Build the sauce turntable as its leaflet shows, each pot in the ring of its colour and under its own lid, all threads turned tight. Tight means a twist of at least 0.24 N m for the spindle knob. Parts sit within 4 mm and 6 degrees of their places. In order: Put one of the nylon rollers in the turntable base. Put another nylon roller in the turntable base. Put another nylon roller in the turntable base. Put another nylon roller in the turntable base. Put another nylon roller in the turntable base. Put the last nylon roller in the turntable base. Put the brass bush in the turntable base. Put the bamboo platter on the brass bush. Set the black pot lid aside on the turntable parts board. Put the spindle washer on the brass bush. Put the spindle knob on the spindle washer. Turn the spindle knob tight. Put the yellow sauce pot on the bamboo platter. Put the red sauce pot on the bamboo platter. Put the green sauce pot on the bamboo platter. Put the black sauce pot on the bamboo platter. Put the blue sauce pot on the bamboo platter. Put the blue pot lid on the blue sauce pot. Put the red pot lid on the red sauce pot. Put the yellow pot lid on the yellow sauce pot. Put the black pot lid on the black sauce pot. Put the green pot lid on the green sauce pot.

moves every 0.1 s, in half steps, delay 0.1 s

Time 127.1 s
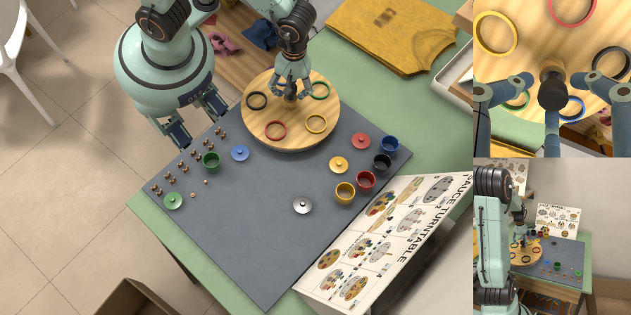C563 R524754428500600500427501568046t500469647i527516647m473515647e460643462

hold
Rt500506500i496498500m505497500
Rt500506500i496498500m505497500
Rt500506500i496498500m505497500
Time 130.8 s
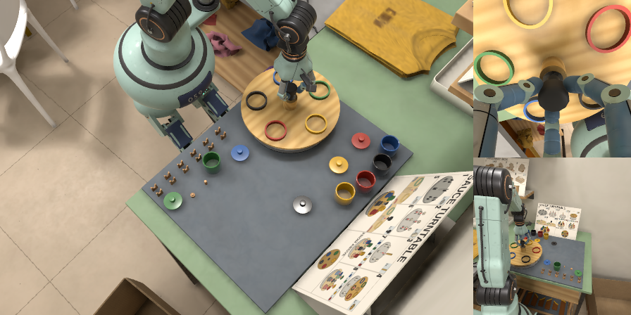C563 R524754428501600500403501522026t500480646i519511646m482511646e460643462

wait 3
Rt500516493i481489490m520488489
Rt500501500i499500500m501500500
Rt500498500i502501500m498501500
Rt500496500i503502500m497502500
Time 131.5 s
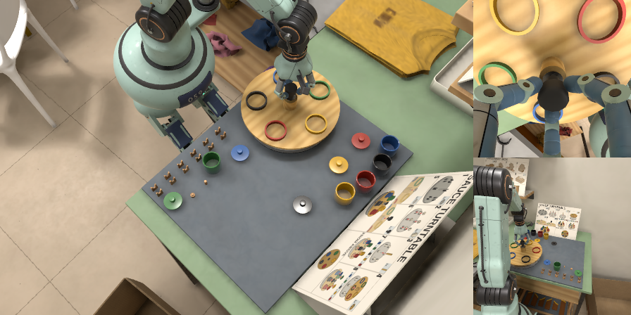C563 R524754428500600500404500527030t500478647i521512646m479512647e460643462

Rt500491499i508504500m493504499
Rt500490499i508504500m493505499
Rt500493500i504502500m495503500
Rt500498500
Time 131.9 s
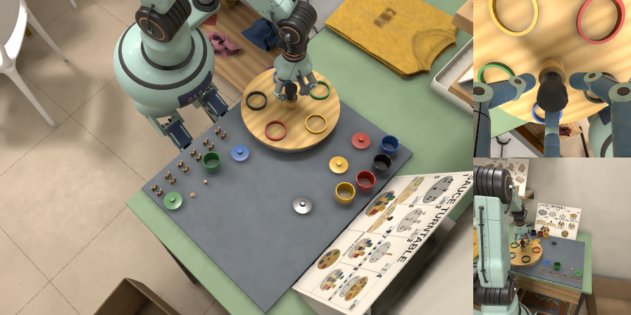C563 R523754428500600500404500527047t500468646i528516646m473516646e460643462

R500498500500476500500t500500501
R500498500500432500500
R500500500500402500500
R500500500500392500500m501500500
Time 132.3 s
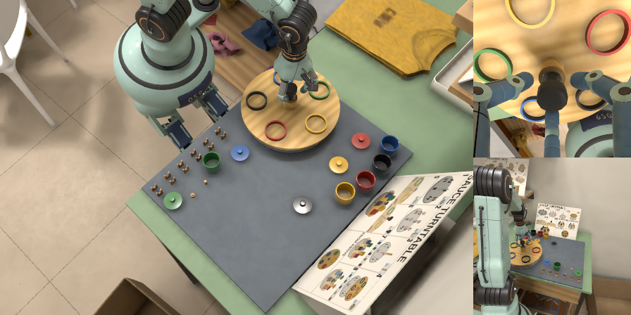C563 R524754428500600500401500483047t500468647i527516646m472516647e460643462

R500500500500392500500
R500500500501392498500
R500500500501390498500
R500500500500392500500
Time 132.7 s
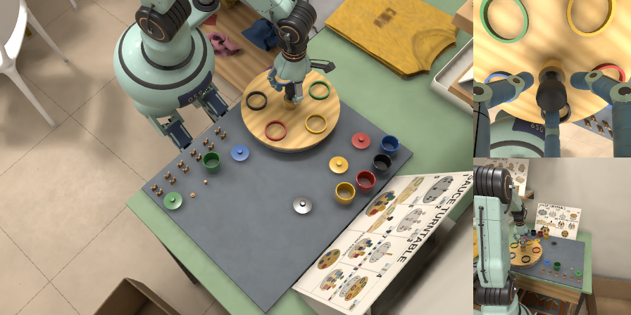C563 R524754428501600500447500415047t500468647i527516646m473516647e460643462

R500500500500392500500
R500502500500390500500
R500500500500392500500
R500500500500392500500
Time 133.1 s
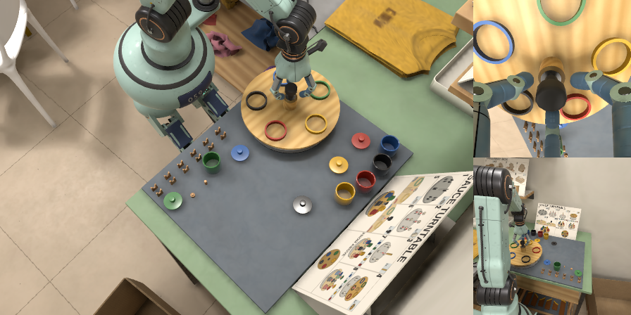C563 R524754428501600500526500403047t500468647i527516646m473516647e460643462

R500500500500392500500
R500500500500392500500
R500500500500390500500
R500500500499390502500
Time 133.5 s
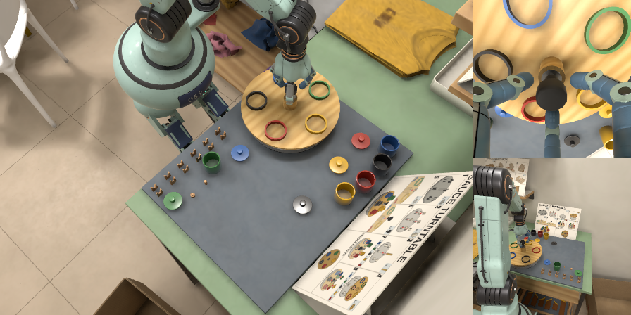C563 R524754428501600500589499454047t500468647i527516646m473516647e460643462

R500500500499390502500
R500500500500392500500
R500500500500392500500
R500500500500392500500
